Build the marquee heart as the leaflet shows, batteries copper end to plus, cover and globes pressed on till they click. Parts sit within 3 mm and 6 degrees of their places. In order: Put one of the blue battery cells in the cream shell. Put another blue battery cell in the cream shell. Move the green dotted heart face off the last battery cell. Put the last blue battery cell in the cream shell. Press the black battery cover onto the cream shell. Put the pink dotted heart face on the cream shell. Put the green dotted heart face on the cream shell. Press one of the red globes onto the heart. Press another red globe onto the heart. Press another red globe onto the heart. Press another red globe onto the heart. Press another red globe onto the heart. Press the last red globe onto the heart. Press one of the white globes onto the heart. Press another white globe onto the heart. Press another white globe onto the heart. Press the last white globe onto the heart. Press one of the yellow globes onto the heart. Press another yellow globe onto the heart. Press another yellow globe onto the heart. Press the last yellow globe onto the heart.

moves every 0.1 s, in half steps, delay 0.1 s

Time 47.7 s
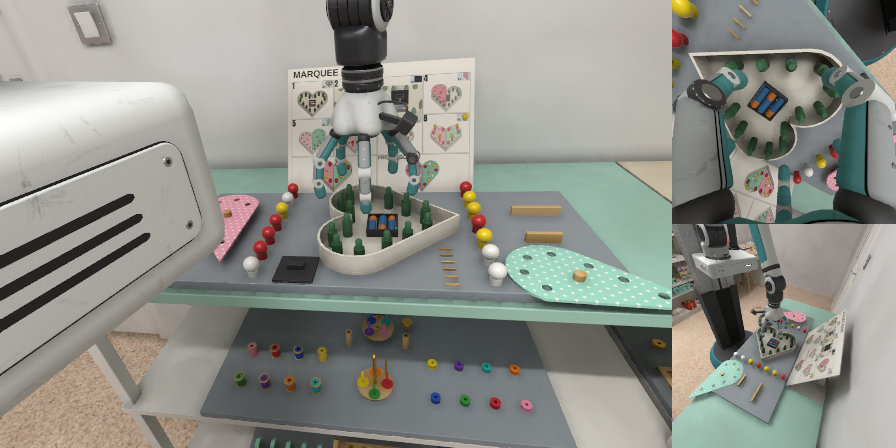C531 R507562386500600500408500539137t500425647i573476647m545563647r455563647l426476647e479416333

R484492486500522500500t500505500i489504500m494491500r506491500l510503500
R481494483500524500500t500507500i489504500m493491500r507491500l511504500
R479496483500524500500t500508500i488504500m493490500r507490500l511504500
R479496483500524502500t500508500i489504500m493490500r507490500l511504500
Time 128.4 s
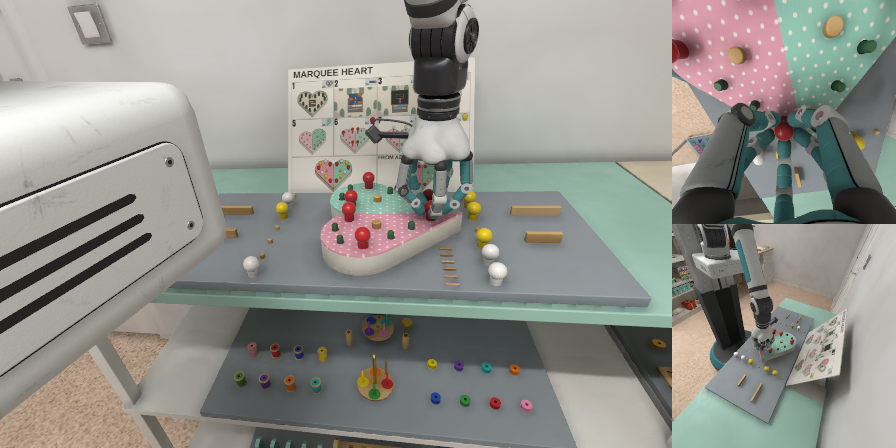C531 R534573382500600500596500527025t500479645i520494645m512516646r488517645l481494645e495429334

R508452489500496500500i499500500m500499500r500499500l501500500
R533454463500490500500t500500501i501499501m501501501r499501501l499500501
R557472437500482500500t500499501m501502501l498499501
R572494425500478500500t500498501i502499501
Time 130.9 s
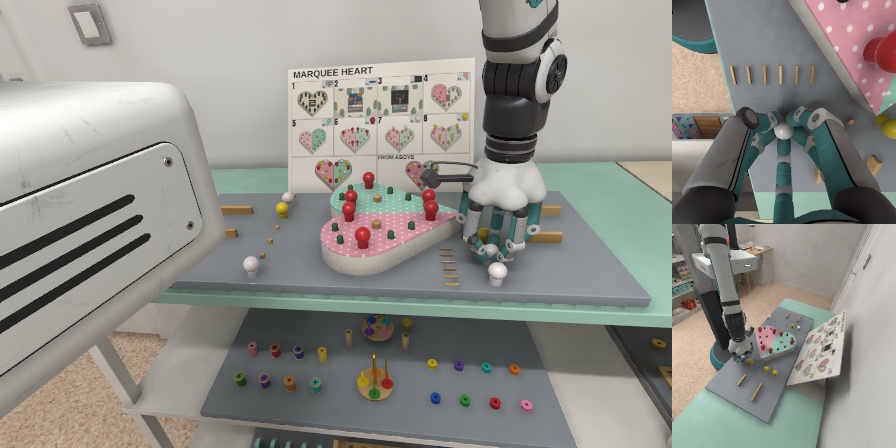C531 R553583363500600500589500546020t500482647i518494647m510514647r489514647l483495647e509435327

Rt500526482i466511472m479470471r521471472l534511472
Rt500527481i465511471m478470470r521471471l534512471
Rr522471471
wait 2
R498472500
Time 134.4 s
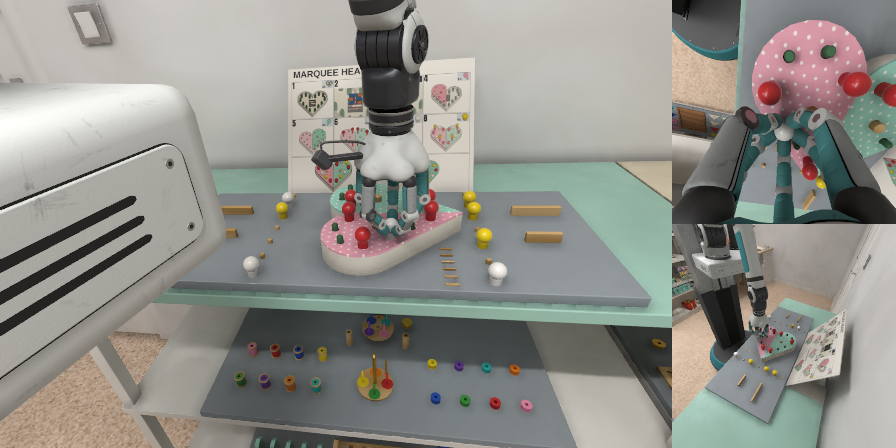C531 R515573370500600500573500568017t500483646i516495646m510514646r490513645l485495646e488420331

hold
hold
R500498498t500521487i472508480m482475479r517476480l528509480
R500502498t500507496i489503494m493491494r506491494l510503494
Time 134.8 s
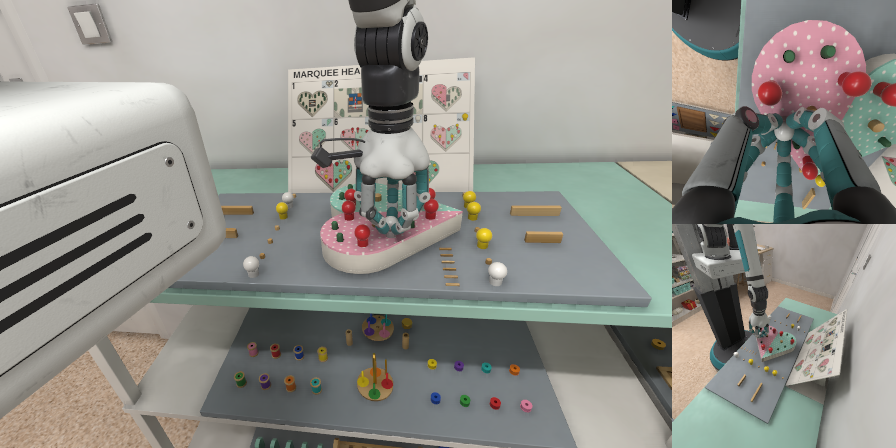C531 R515572370500600500573500568017t500483646i517496646m510514646r490514645l485495645e487419331

R500502498t500499500i500500501m500500501r501500500l501500500
Ri501500500m500501500r500501500l500500499
Rt500500499m500501499l500500499
Rt500500499i500500499m500500499r500500499l500500499
Rt500498499i502500499m501502499r499502499l498500499
Rt500498499i503499499m502502499
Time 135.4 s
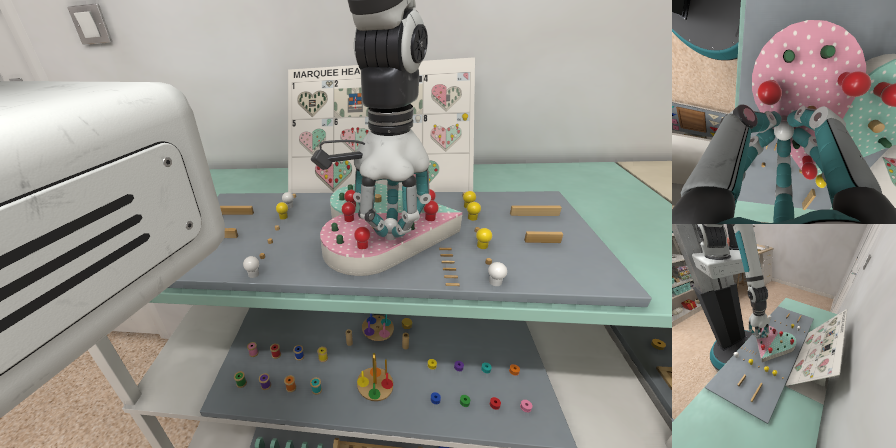C531 R515573370501600500573500568023t500480646i519495646m511516646r489515646l482494646e488420332

R502494498i502500499m501501499
R503474495t500498500i502499500m502502500r499502500l498500500
R513454490m502502501l498499501
R543454475t500498501i502499501m502502501r498502501l497499501
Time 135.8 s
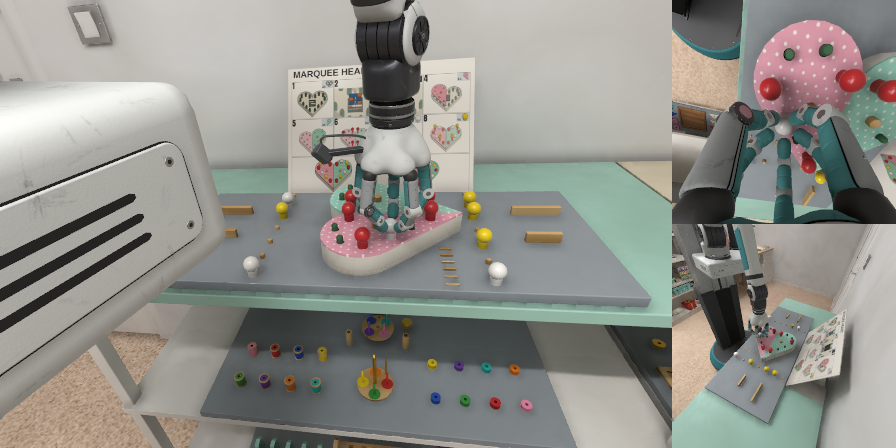C531 R515571370501600500573500568026t500478645i521494645m512517646r488517645l480494645e487418330

R575470459m501502501
R594486450
R597496447
R595508447t500499500i501499500m501501500r499501500
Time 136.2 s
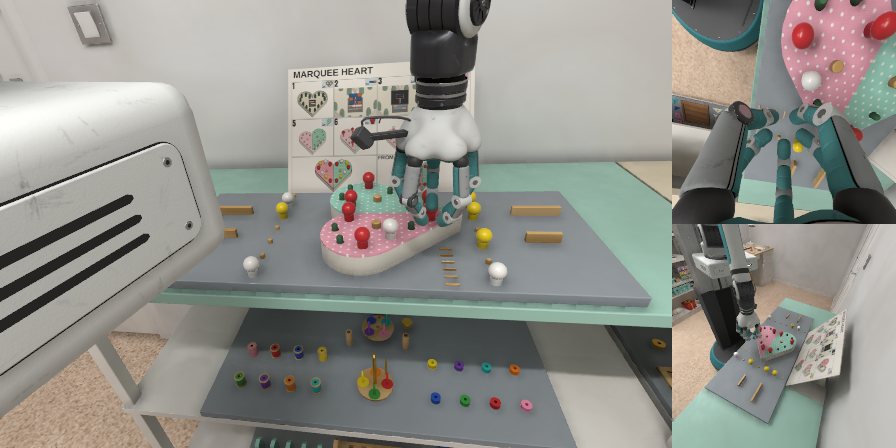C531 R532564361500600500573500568031t500476646i523493646m514519647r486519646l478493646e492415323

R588520451
R571536461500500500500l499500500
R550546472
R524542486
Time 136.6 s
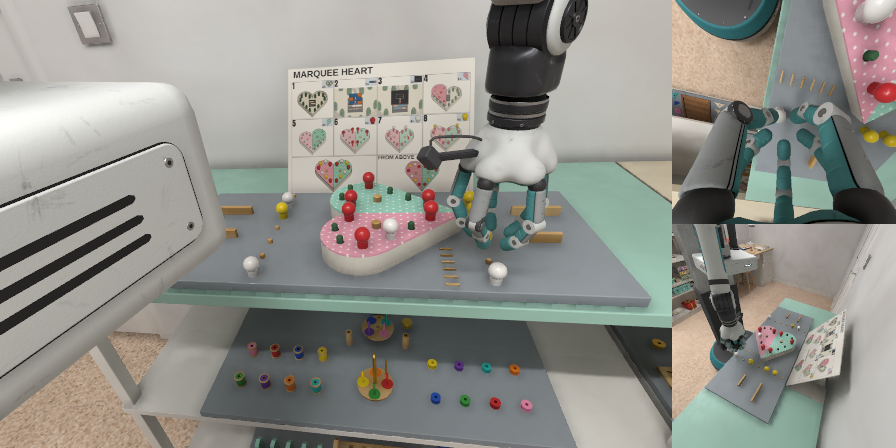C531 R549570352499600501574500568033t500476646i523493646m514520647r486520646l477493646e503421318

R507530495
R500514498
hold
hold
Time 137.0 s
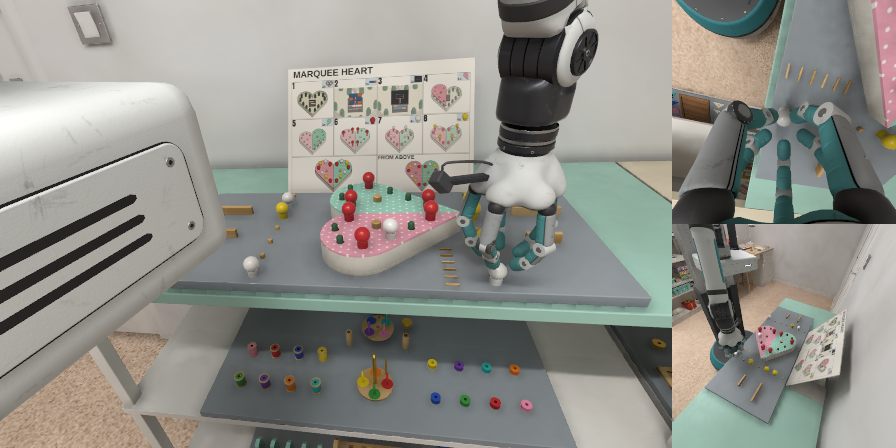C531 R551576351500600500573500568033t500476646i523493646m515520647r485520646l477493646e508426319

hold
hold
R498516498
R498532498
R498532500
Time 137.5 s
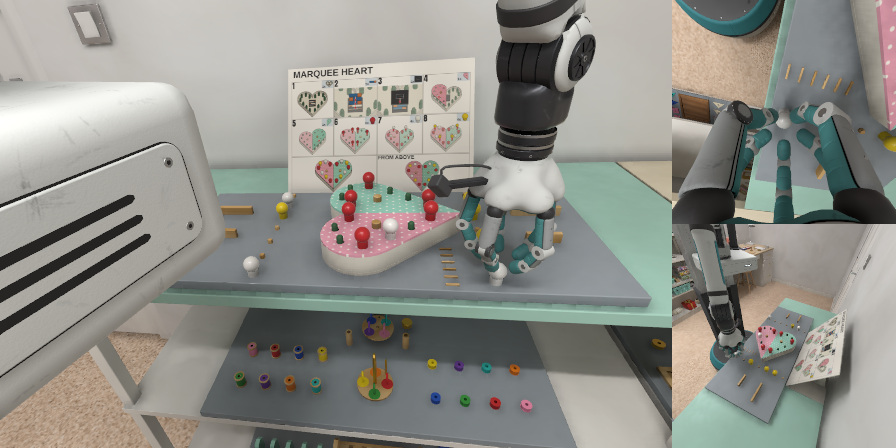C531 R551577351500600500573500568033t500476646i523493646m515520647r485520646l477493646e508427320

R498522498t500501500i499500500m499499500r501499500l501500500
R498510498t500504500i496501500m497496500r503497500l505501500
R500504498t500508500i493502500m495493500r505494500l508502500
R500502500t500509500i491503500m497496500r506492500l507502500
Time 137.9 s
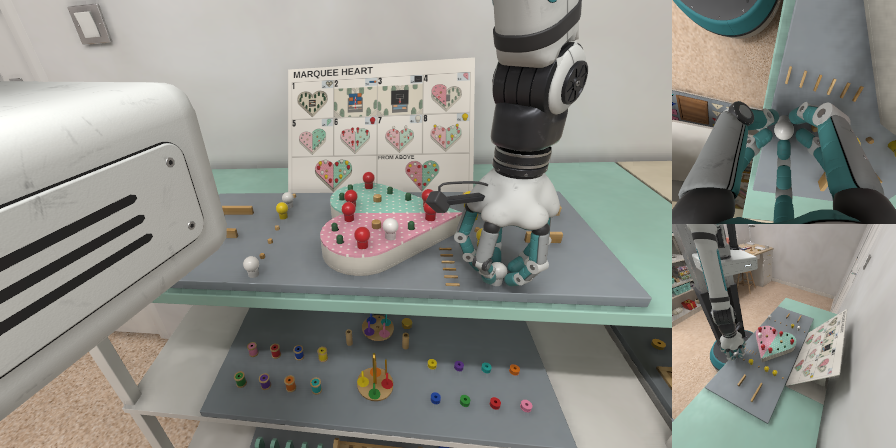C531 R551583351500600500573500568031t500477646i523493646m514519647r486519646l478493646e510431321

R500502498t500504500i496501500m497495500r503496500
R500502498t500500499i499500500m499498500r500499500l501500500
Rt500510494i486505491m490486491r509487491l516505491
Rt500521487i472509480m482475479r517476480l528509480
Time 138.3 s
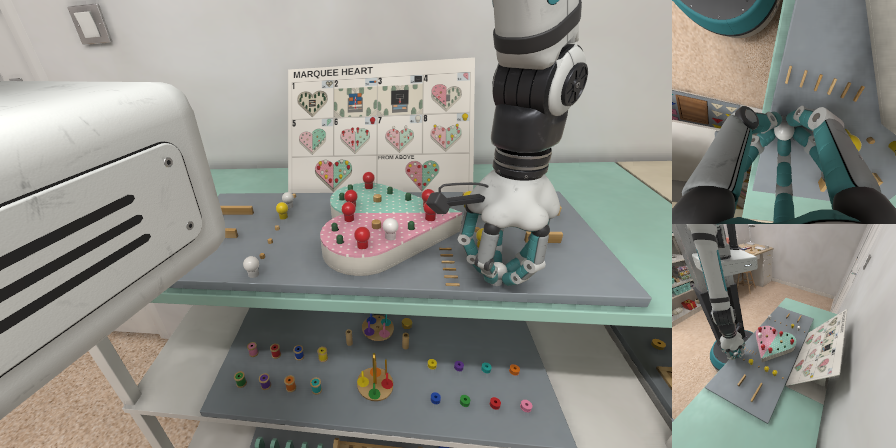C531 R551583351500600500573500568022t500481646i518494647m511515648r489515647l482494647e510432321

Rt500528481i464512470m477468468r522469469l537512469
Rm478469469
hold
hold
R498468500l535510470
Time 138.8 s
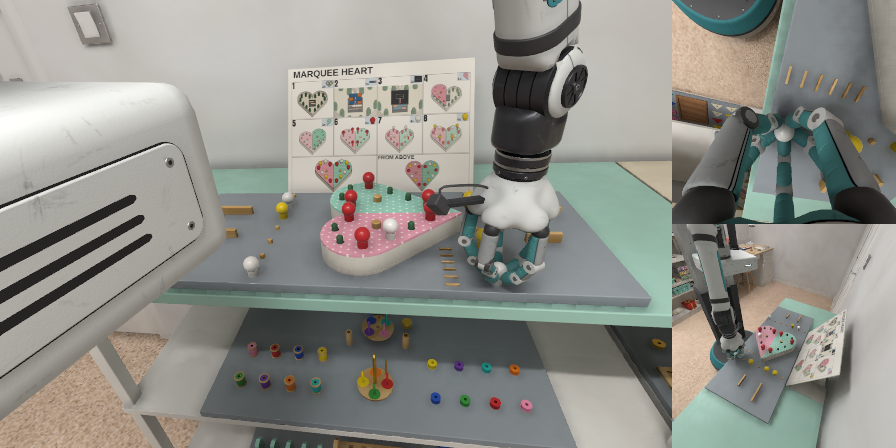C531 R551583351500600500573500568017t500484645i516494645m510514646r491514646l484495646e510432321

R492438501
R475418510500498500500
R452416519
R428432533500496500500
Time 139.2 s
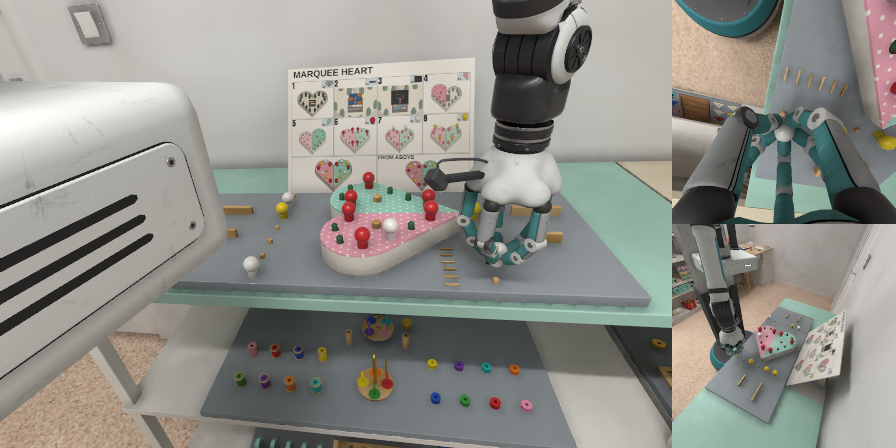C531 R549573352500600501573500568017t500484645i516494645m510514646r491513646l484495646e505424319

R411456540498496500500
R404478545498496500500
R400492547500494502500
R400498545502494502500
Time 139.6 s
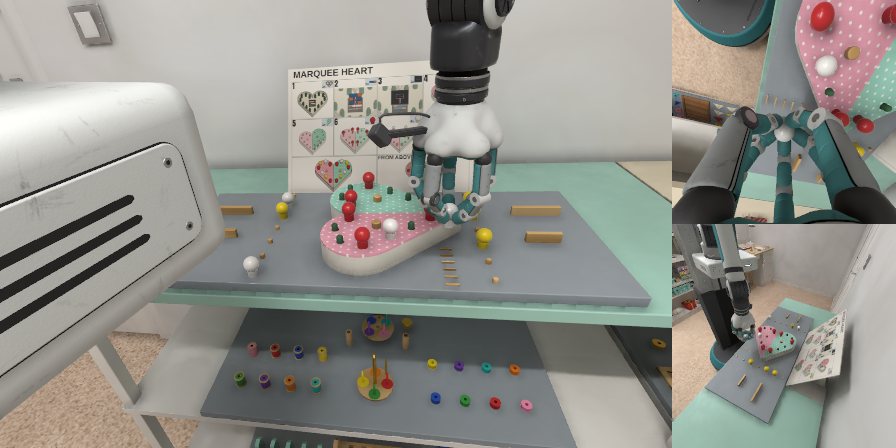C531 R534563359501600500572500570017t500484645i516494645m510514646r491513646l484495646e492414321

R399498543500494502500
R397498544i466512472l535509471
R402500545500496500500
R411504541502494500500
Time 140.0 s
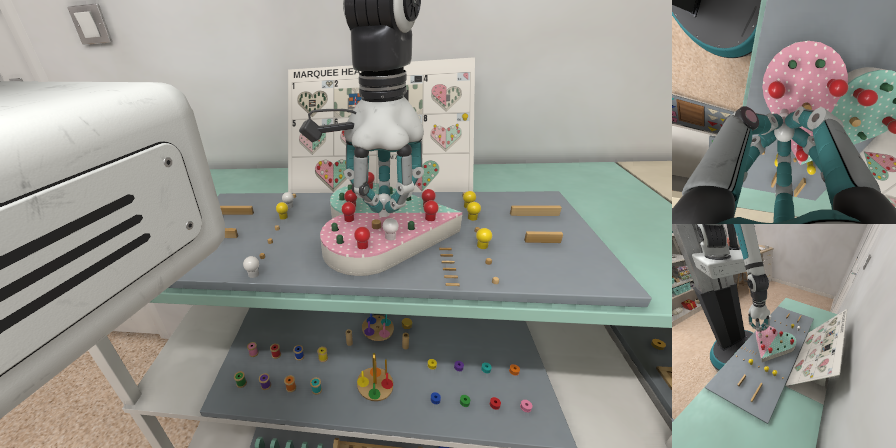C531 R509562371500600499568500573017t500484645i516494645m510514646r491513646l484495646e481412327

R424506533
R450512519500498502500
R475514510
R492510503
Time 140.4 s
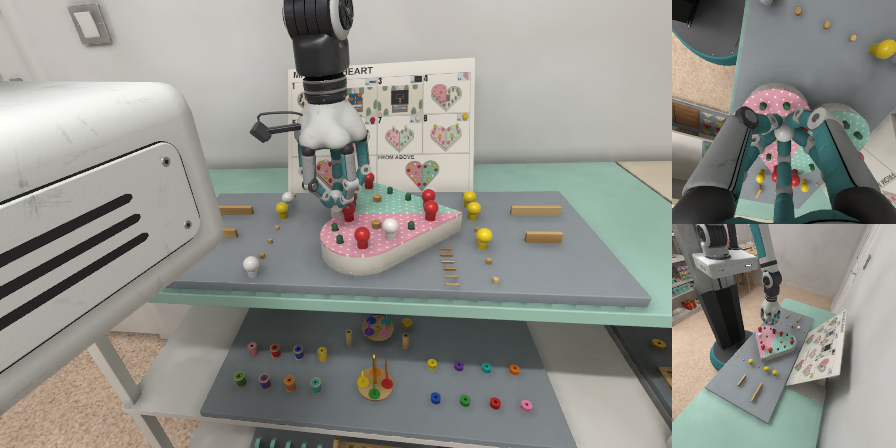C531 R493564378501600499566500575017t500484645i516494645m510514646r491513646l484495646e473413332

R500502498502500502500
hold
hold
R499518496
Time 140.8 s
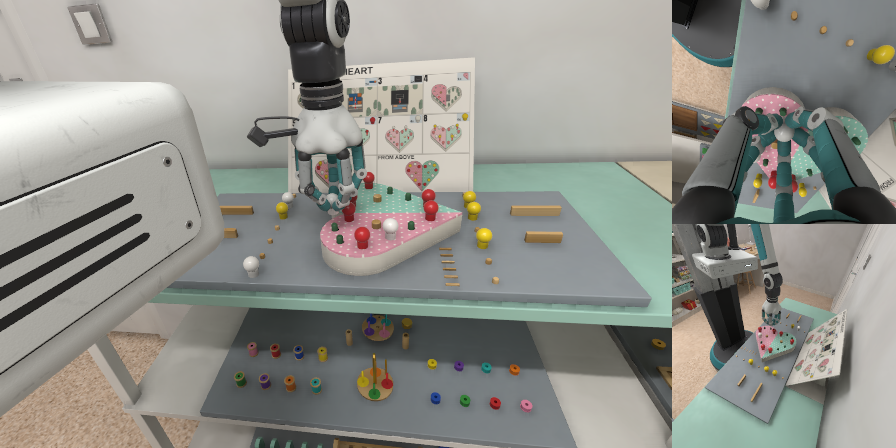C531 R492565379500600500566500575017t500484645i516494645m510514646r491513646l484495646e473413333

R499536496
R502540498
R502534498i467513472m479469470r520470471l536509471
R500530498
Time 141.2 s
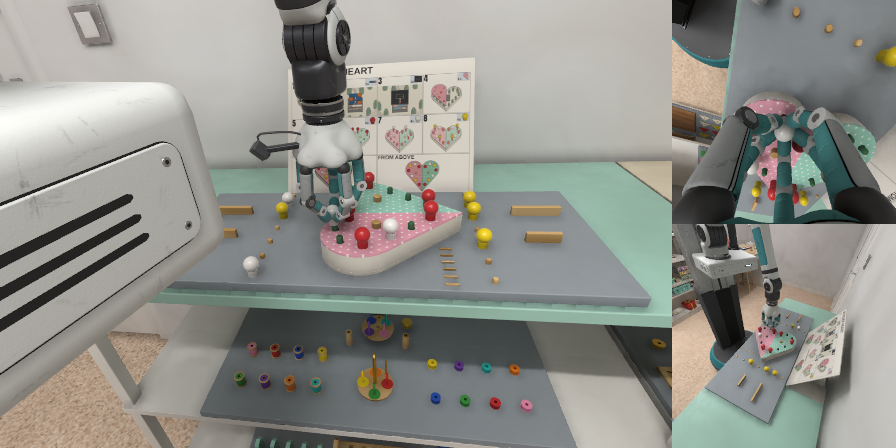C531 R492571379500600500566500575017t500484645i516494645m510514646r491513646l484495646e475417337

R500524498
R500524498i466511471m478470470r521471471l535511470
R500522498
R500510498500500500500
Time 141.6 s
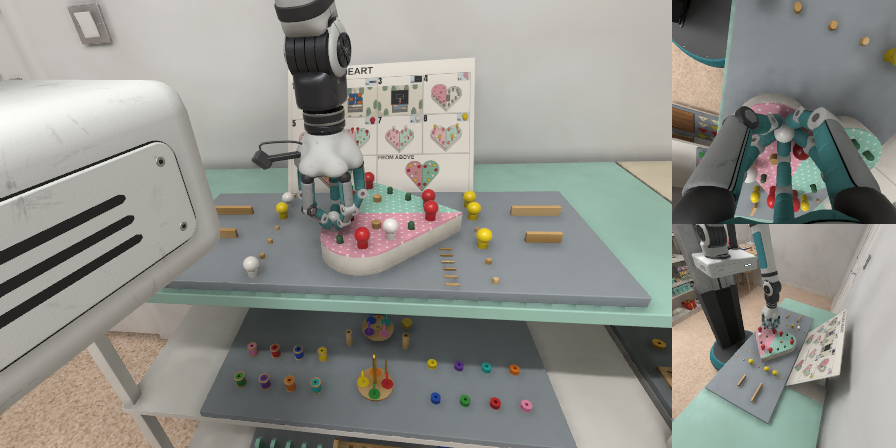C531 R492574379500600501566499575017t500484645i516494645m509514646r491513645l484495645e475419338

R500498498
R500492498
R500488498
hold
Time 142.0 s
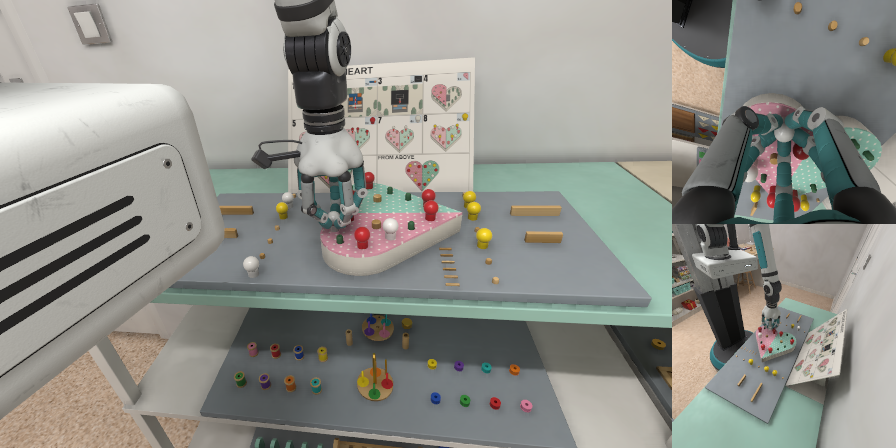C531 R492574379500600500566500575017t500484645i516494645m509514646r490513645l484496645e475419338

R500490498
hold
hold
hold
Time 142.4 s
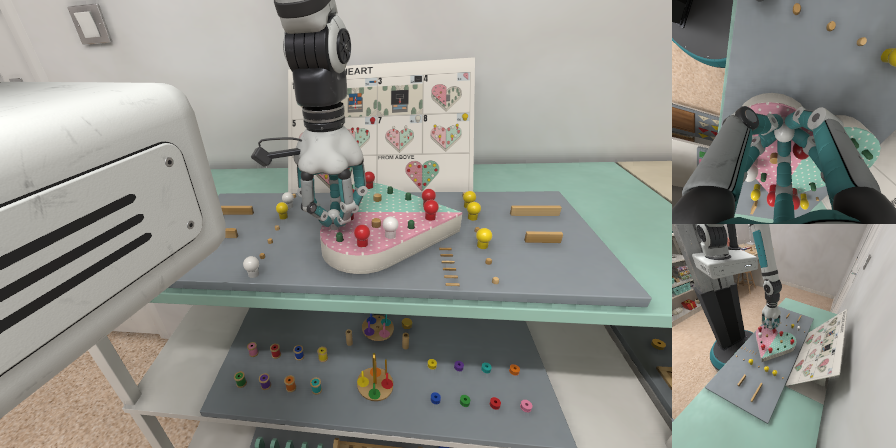C531 R492573379500600500566500575017t500484645i516495645m509514646r490514645l484496645e475418337

R500498498t500520488i473509481m483475479r517476480l528508480
R500502498t500507496i490503494m494491494r506491494l511503494
R502502498t500499500i499500500m500500501r500500501l501500500
Ri500500499m500501500r500501500l500500499
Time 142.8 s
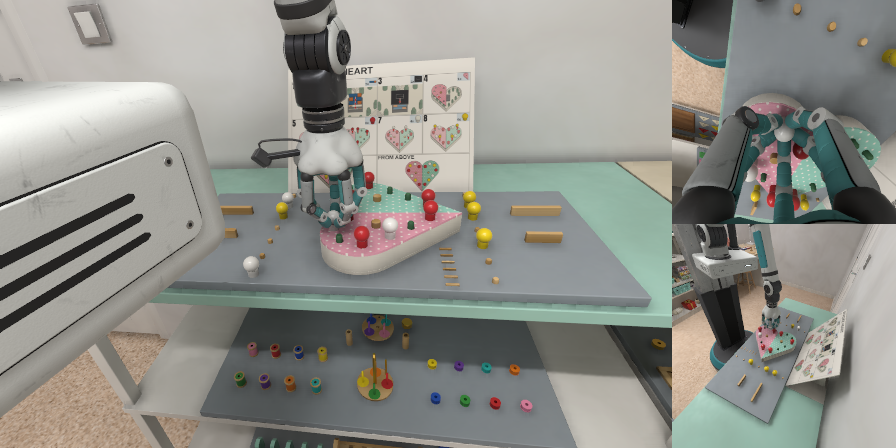C531 R492573379500600500566500575017t500484645i516494645m509514646r490514646l484495646e475419338

Rt500500499i500500499l500500499
Rt500500499i500500499m500500499r500500499l500500499
Rt500498499i502500499m501502499r499502499l498500499
Rr498502499
R500494498t500500499i501501499r499501499
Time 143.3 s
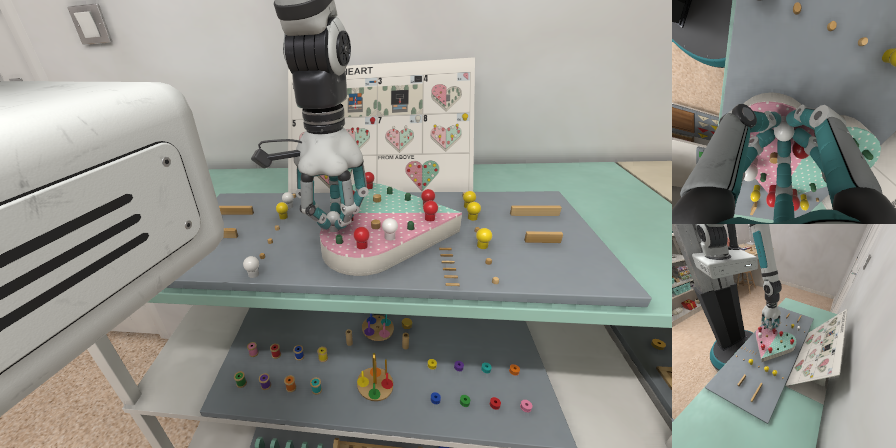C531 R492573379500600500566500575022t500481646i518493646m511516647r489515646l482494646e475419338

R497474496t500499500i501500500m501502500r499502500l498500500
R491454491m501501500
R461456480t500498501i502499501m502502500r499502501l498499501
R428470466t500498501i502499501r498502501l498498501
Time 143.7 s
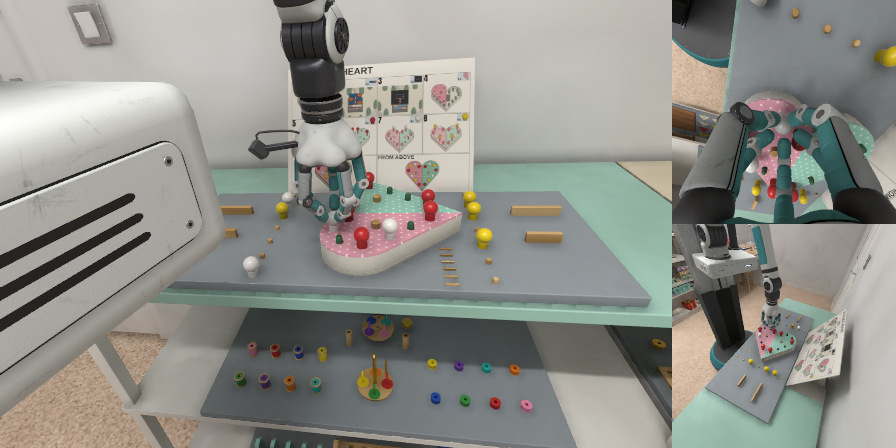C531 R491568378500600501566499575027t500479645i520494645m512518646r488517645l479494645e473415335

R411484459t500498501i503499501
R407494457t500498501m501501501l498499501
R409508457
R415520460i501500501
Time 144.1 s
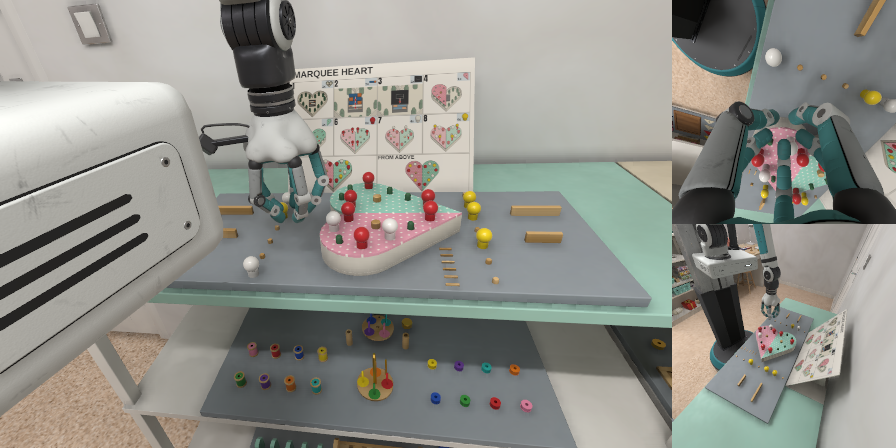C531 R476564372501600501566499575031t500477646i522493646m513520646r486519646l478493646e463409330

R435536469498500502500
R456546478
R478540487
R493528493
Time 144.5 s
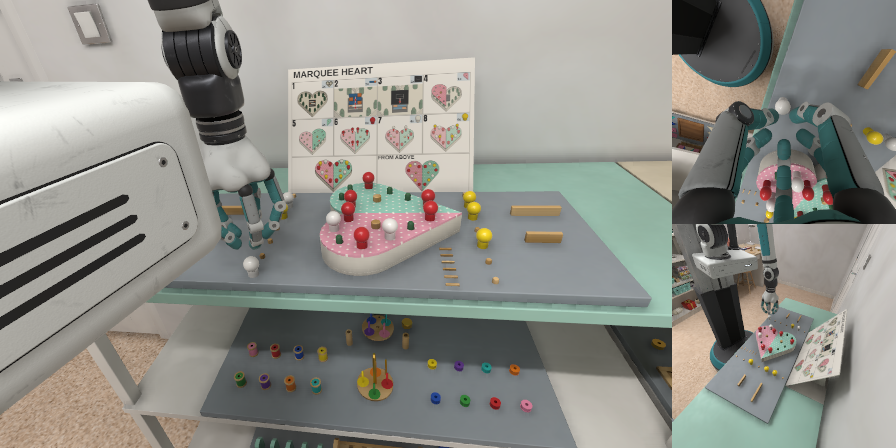C531 R459572364500600500566500575032t500476646i523492647m514520647r486519646l477493647e456411335

R500514498
hold
hold
hold
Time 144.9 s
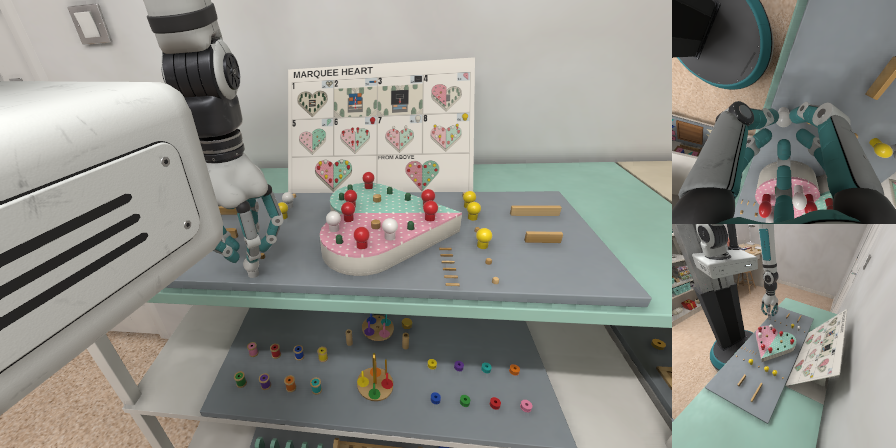C531 R458576364500600500566500575032t500476646i523492647m514520647r486519646l477493647e456414339

R502516498
R502532498
R502532498
R502520498t500501500i498501500m499498500r501499500l502500500
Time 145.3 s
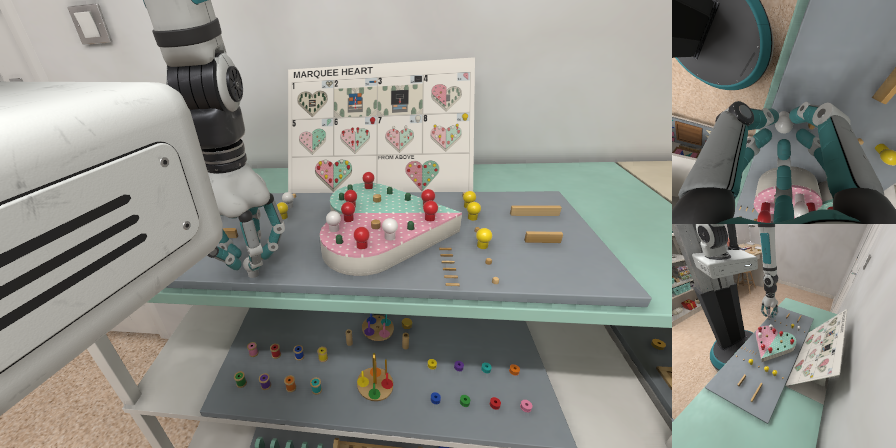C531 R458580364500600500566500575032t500476646i523493647m514520647r486519646l477493647e456417341

R501508496t500505500i495502500m497495500r503496500l505501500
R501504496t500508500r505494500
R500502498t500505500i494502499m497495499r503496500l505502499
R500502498t500505500i494502500m497495500r503496500l505502500
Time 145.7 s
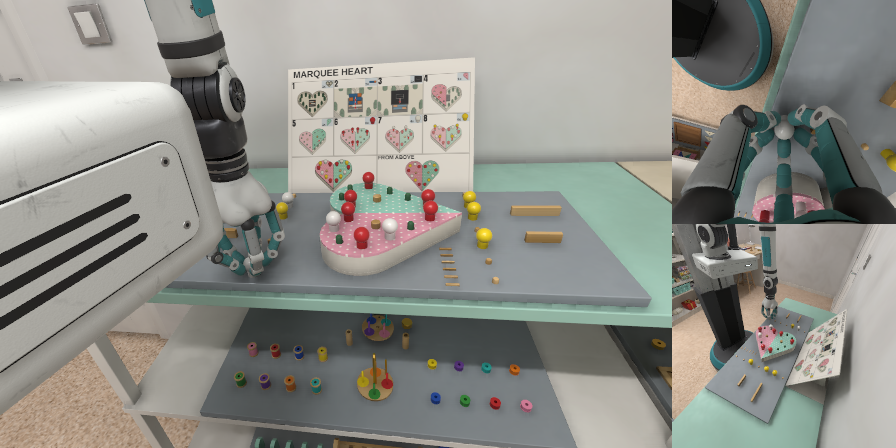C531 R458583364500600500566500575023t500481647i519494647m512517647r489516647l481494647e456420344

R500502498t500499500i495501500m500499500r499500500l505502500
R502502498t500506497i493502496m495493496r505493496l507502496
Rt500516490i479507485m486481485r514480485l522507485
Rt500525483i468510473m479472473r521471473l532510473
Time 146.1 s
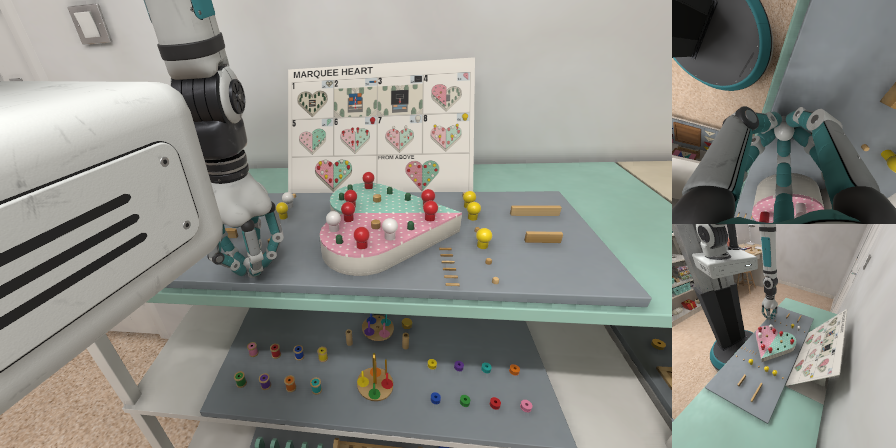C531 R458583364500600500566500575022t500482647i517495648m511516647r489515647l483495648e456420344

Rt500527481i466511471m478470470r523470470l535511470
Rr523470470
Rm478471471
Rl535510471
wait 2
R502472500
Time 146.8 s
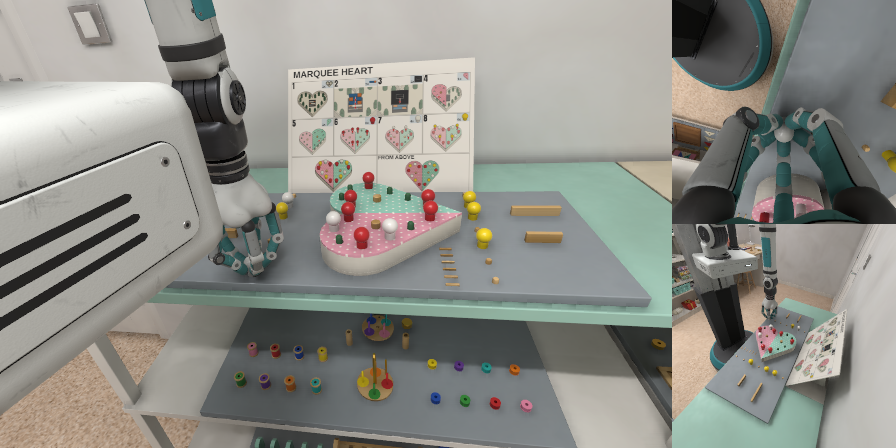C531 R458583364500600500566500575018t500484645i515495645m510514646r489514646l484495646e456421344

R504446501500498500500
R514426512500494500500
R526420526500488500500
R544430548500480500500
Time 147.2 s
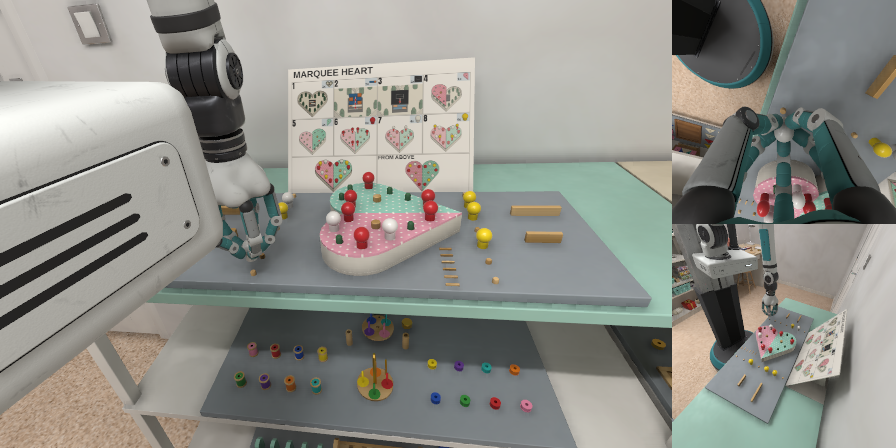C531 R459574365500600500565500576018t500484645i515495645m510514646r489514646l484495646e456413337

R556450562500476500500
R563472570500472500500
R568488575500470500500
R568496575500470500500m477472471l536509470
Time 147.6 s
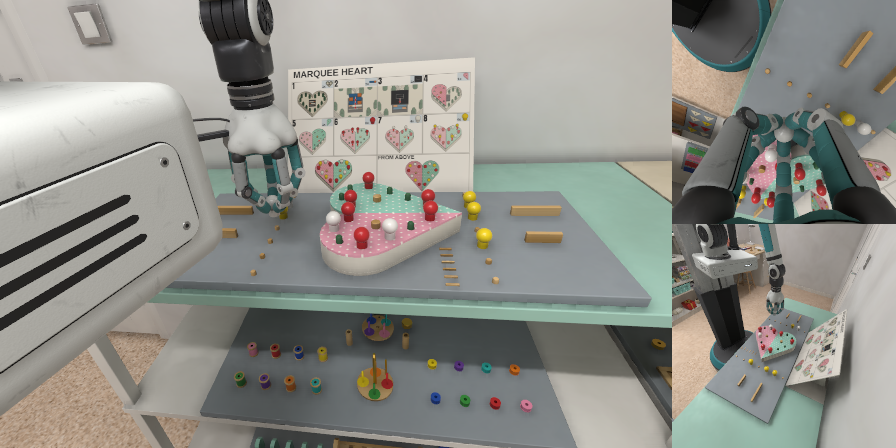C531 R470562378500600500551500586018t500484645i515495645m510514646r489514646l484495646e461409332

R568498575500472500500
R567498573502472498500
R565500573502470498500
R558504564502474500500
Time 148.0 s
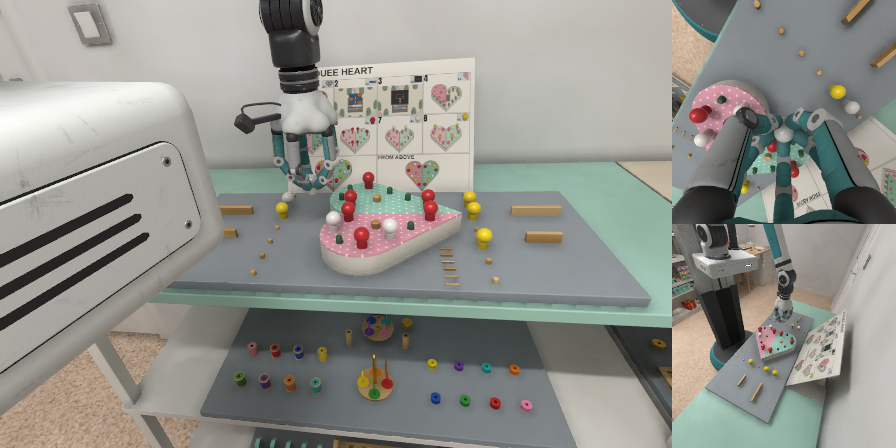C531 R485562395499600500531500595018t500484645i515495645m510514646r489514646l484495646e468416338

R548506552500480500500r524470470
R531510532502486498500
R514514514
R505510503502498500500
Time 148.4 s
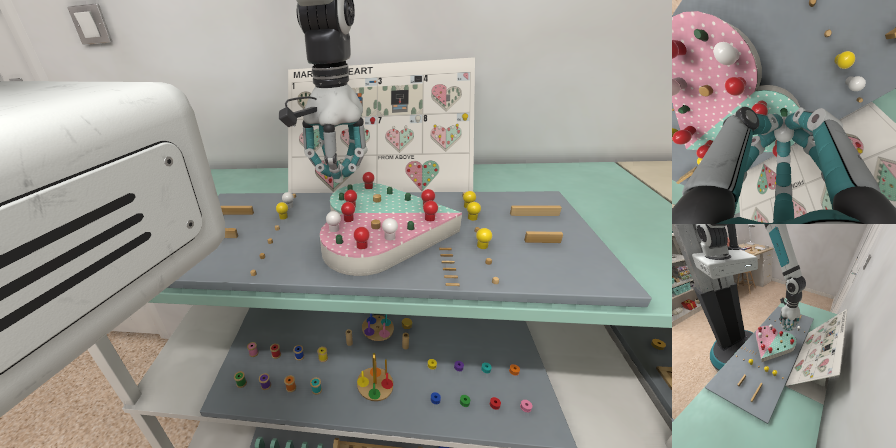C531 R495564406500600500515500599018t500484645i515495645m510514646r489514646l484495646e473424343

hold
hold
hold
hold
R499516496
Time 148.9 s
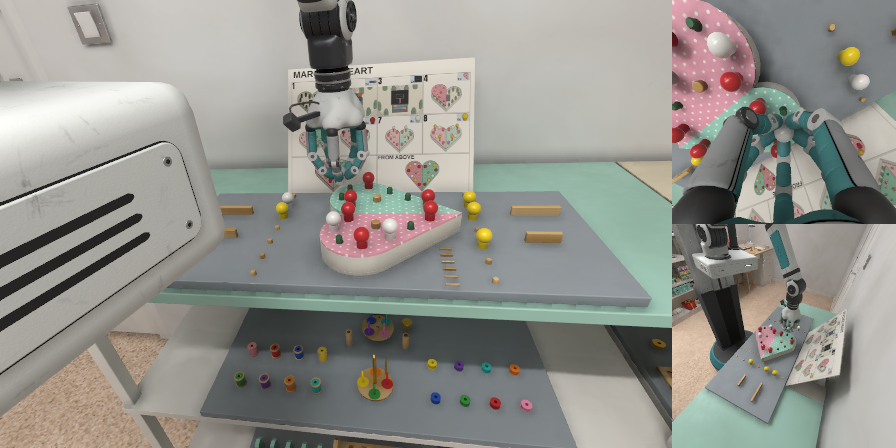C531 R496565407500600500514500599018t500484645i515495645m510514646r489514646l484495646e473425344

R499534494
R499540494m476472471r524471469l536509469
R502534498
R502530498
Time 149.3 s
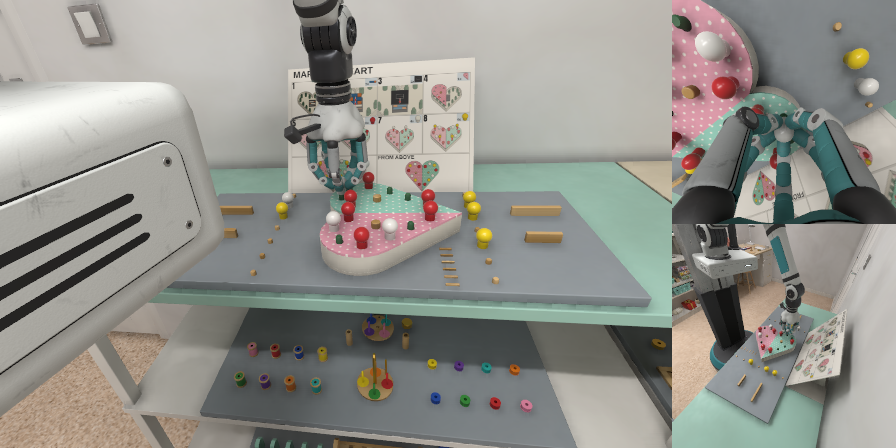C531 R495570407500600500514500599018t500484645i515495645m510514646r489514646l484495646e474429346

R502524498
R500524498i466511472m479470471r522470471l534511471
R500522498
R500510498
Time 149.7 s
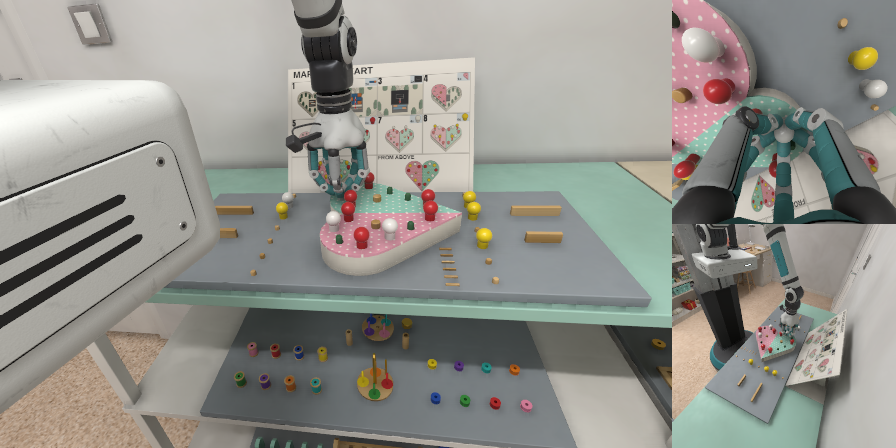C531 R496574407500600501514499599017t500484645i515495645m510514645r490513645l484495645e475431348

R500500498
R500492498
R500488498
R500488498
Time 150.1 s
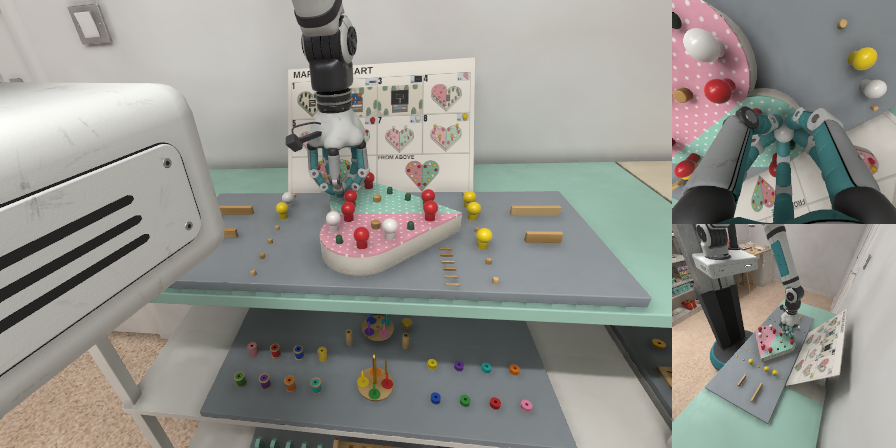C531 R496574407500600500514500599017t500484645i515495645m510513645r489513646l484495645e474430347

hold
hold
R502492498
hold
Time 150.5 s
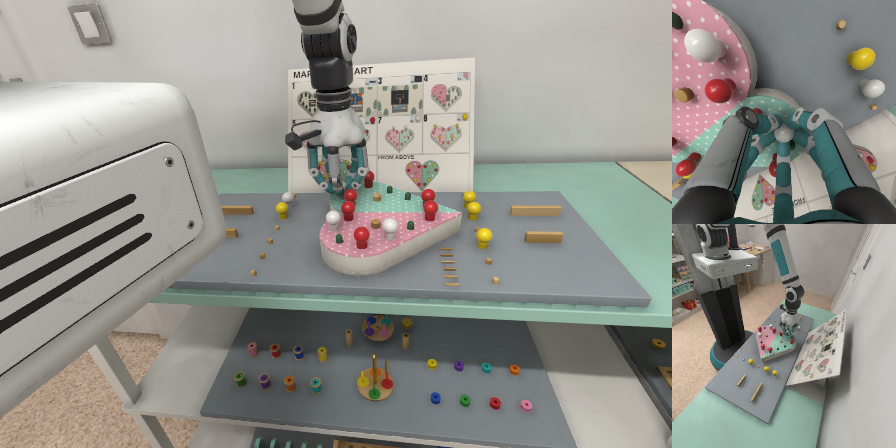C531 R495573407500600500514500599017t500484645i515495645m510513645r489513646l484495645e474430347

hold
hold
R500500498t500514492i481506488m488483488r513483488l520506488
R500504498t500500501i499500500m500499500r500499500l501500500
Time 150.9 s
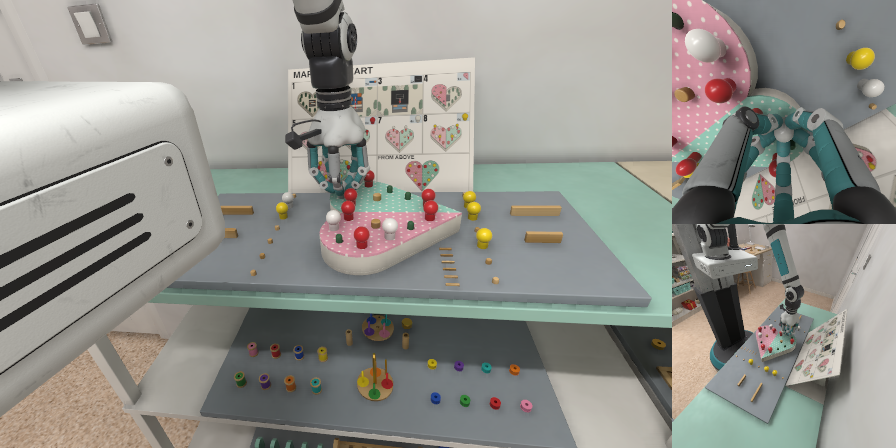C531 R496573407500600501514499599017t500484645i515495645m510513645r489513646l484495645e474429347

Rt500499500i501500500m500501500r499500500l499500500
Rm500500499r500500499
Rt500500499i500500499m500500499r500500499l500500499
Rt500499499i500500499m500500499r500500499l500500499
Rt500497499i502499499m501501499r499502499l498499499
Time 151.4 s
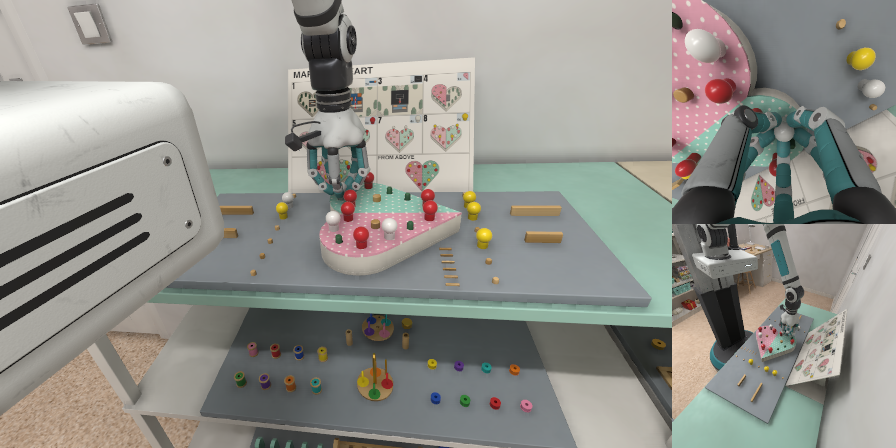C531 R495573407500600500514500599023t500481646i518495646m512516646r488516646l481495646e474430347

Rm501501499
Rt500499500
hold
R502486498t500499500i501500500m500501500r499501500l499500500
